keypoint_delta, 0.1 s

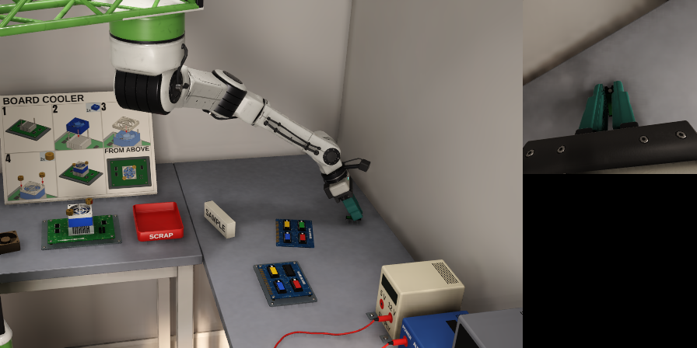R 314 1023 1811, 51 86 -6, -10 0 -99, 13. Base. Camera 1047, 2 45 89, 100 -5 0

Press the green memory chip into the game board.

R500487497497501491500501516 B500500500
